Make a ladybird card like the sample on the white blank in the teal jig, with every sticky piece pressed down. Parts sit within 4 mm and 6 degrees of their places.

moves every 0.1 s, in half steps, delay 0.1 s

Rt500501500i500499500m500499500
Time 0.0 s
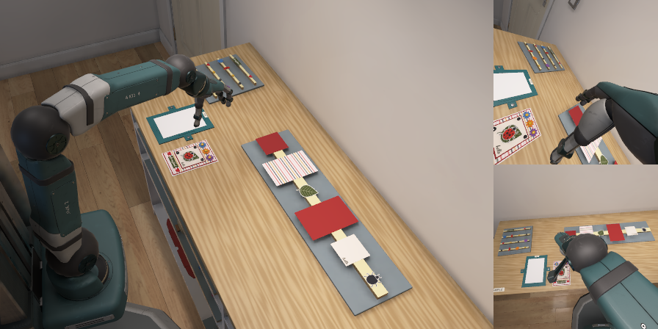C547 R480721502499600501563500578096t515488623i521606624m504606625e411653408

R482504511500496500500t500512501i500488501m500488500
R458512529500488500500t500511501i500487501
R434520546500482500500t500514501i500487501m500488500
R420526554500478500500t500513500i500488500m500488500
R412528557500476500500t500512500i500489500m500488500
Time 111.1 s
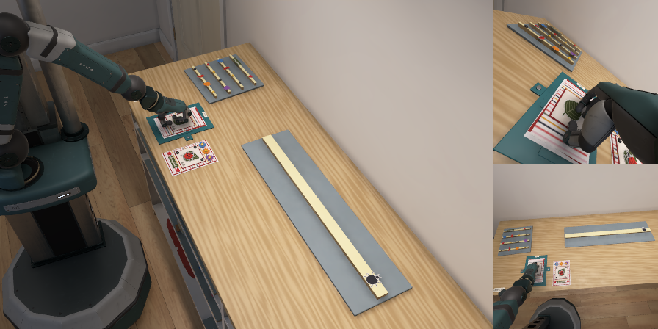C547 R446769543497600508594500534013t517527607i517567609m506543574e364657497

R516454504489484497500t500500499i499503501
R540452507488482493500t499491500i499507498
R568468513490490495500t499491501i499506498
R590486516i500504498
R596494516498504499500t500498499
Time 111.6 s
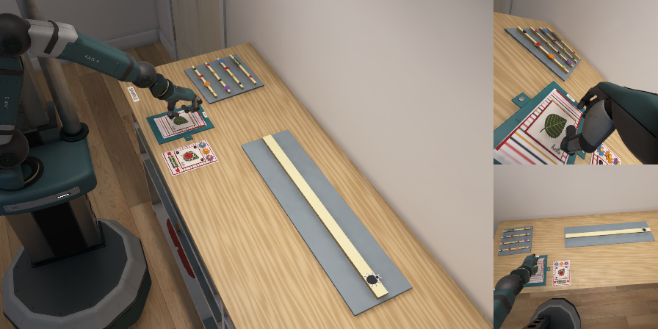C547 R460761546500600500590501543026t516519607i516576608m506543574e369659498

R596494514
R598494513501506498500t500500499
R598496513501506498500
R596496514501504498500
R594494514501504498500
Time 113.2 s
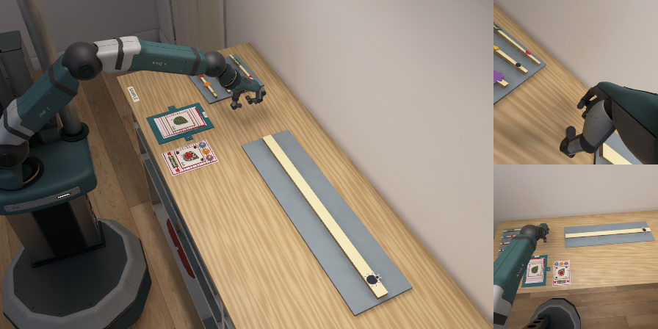C547 R506758553501600500593499536026t516518606i516576608m506543574e400683508

B514500503
B525500507
B535500511
B544501514
B552501515
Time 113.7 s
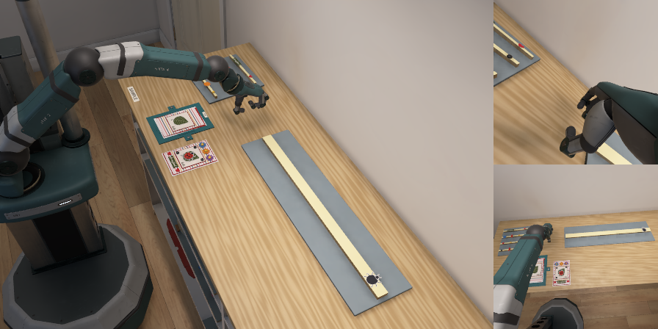C547 R509758544501600500593499538026t516518606i516576608m506543574e405683496

B559501515
B564501515
B567501516
B568502516
B569502517
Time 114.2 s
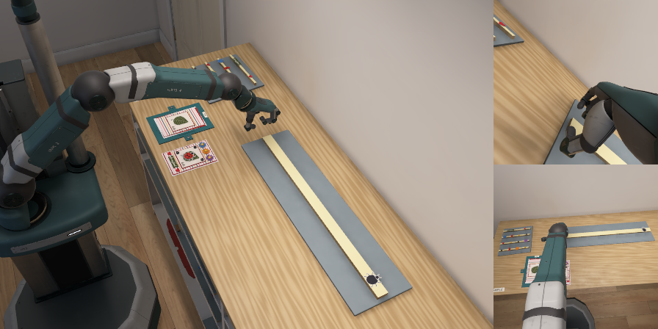C547 R519758523501600500590499543026t516518606i516576608m506543574e418683468

B568501515
B564501513
B560501514
B554501512
B547501509
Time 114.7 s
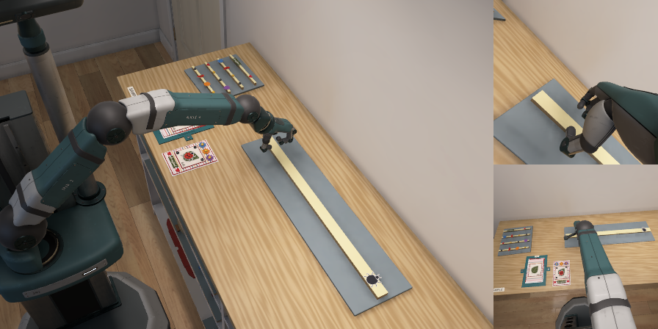C547 R530758502501600500588499548026t516518606i516576608m506543574e432683442

B538501508
B528501506
B518501503
B508500500
B506500499
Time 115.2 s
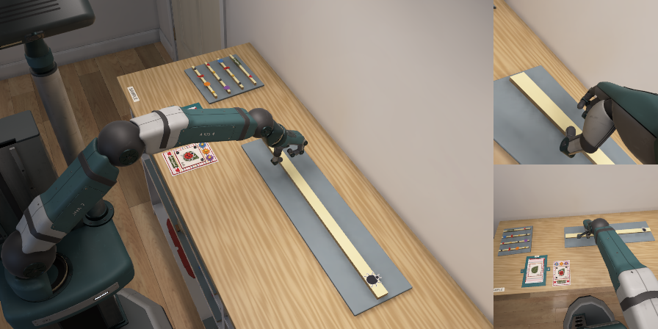C547 R536758492501600501586499550026t516518606i516576608m506543574e438683431

B513500498
B524500497
B534500495
B543500494
B552500493
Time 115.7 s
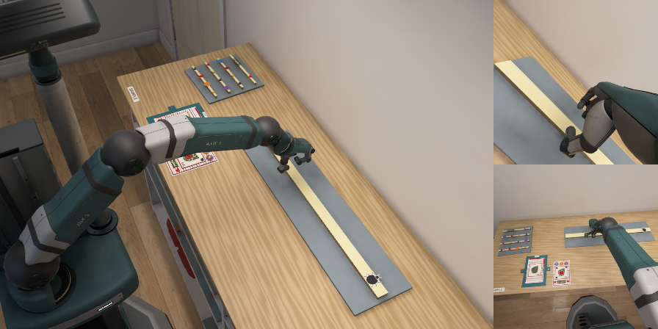C547 R542758481501600500587499549026t516518606i516576608m506543574e445683418

B558500492
B563500491
B567500491
B569500491
B569500491
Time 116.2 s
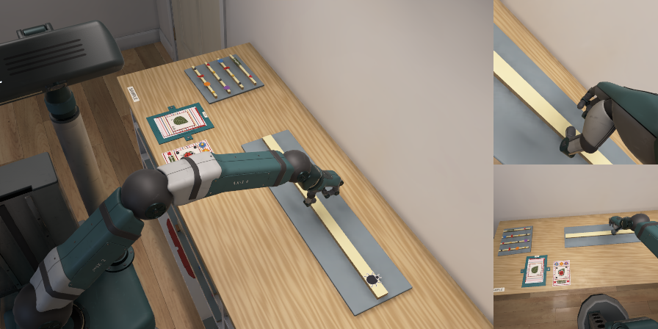C547 R560758447501600500588499547026t516518606i516576608m506543574e461683387

B567499491
B564499491
B560500493
B554500495
B546500494
